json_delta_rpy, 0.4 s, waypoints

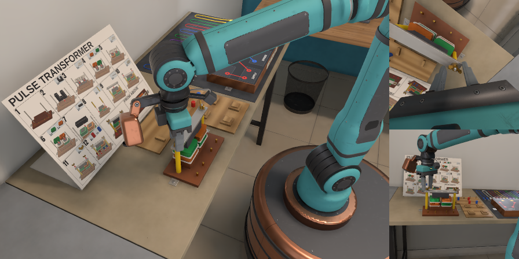R 582 77 132, 0 0 -100, -27 96 0, 38. Camera 575 638 726, -5 -71 -70, -100 8 0

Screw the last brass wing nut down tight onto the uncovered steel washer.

{"arm": {"position": {"x": -0.6, "y": 2.0, "z": 0.2}, "rotation": {"roll": 0.5, "pitch": 0.0, "yaw": 0.1}, "grip": 0.00}}
